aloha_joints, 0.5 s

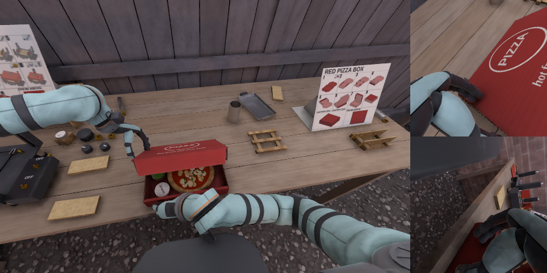R joints 33 19 -65 131 42 -93 14, 284 67 40, 47 2 -88, -3 100 0, 45, tips 13 11 104, 18 68 105, 4 68 105. L joints 83 69 -79 110 121 -71 65, 427 150 142, -56 -18 -81, -81 34 49, 60, tips 13 -3 104, 18 -73 106, 4 -78 105. Torso joints 252. Base. Head -8 44. Camera 133 -10 553, 63 -10 -77, -14 -99 2
[1.449, 1.203, -1.372, 1.925, 2.105, -1.245, 1.133, 0.75, 0.013, -0.003, 0.104, 0.018, -0.073, 0.106, 0.004, -0.078, 0.105, 0.578, 0.334, -1.131, 2.279, 0.729, -1.625, 0.248, 0.56, 0.013, 0.011, 0.104, 0.018, 0.068, 0.105, 0.004, 0.068, 0.105, 0.252, 0.000, 0.000, 0.000, -0.138, 0.769]

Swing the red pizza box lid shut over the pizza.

[1.547, 1.071, -1.484, 1.865, 2.094, -1.382, 1.341, 0.73, 0.013, -0.003, 0.104, 0.018, -0.076, 0.105, 0.004, -0.074, 0.105, 0.578, 0.334, -1.130, 2.278, 0.728, -1.625, 0.248, 0.55, 0.013, 0.011, 0.104, 0.017, 0.068, 0.105, 0.003, 0.068, 0.105, 0.252, 0.000, 0.000, 0.000, -0.138, 0.769]
